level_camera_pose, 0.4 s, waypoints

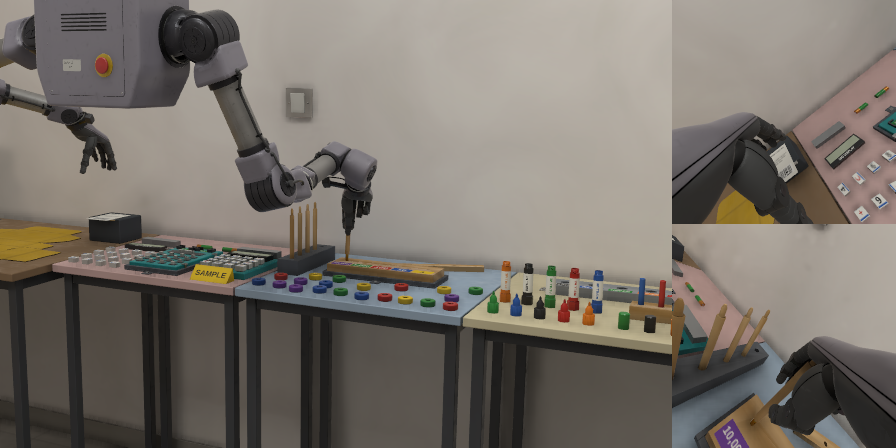R 36 405 2315, -6 98 18, 1 -18 98, 28, tips 15 26 124, 22 69 125, 5 68 125, -11 40 66, -27 37 59. L -683 282 2562, 0 100 0, -47 0 -88, 96, tips 15 12 123, 26 -105 124, 5 -106 125, -16 -106 122, -40 -102 103. Base. Camera 526, 0 17 99, 100 -1 0
R509601829494598518501482598028t500500500i500500500m500500500r500500500l500500500 L329571891500600500453500412096t500500500i500500500m500500500r500500500l500500500 B500500500

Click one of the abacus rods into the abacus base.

R509604828500596528500472596026t500500501i500499500m500499500
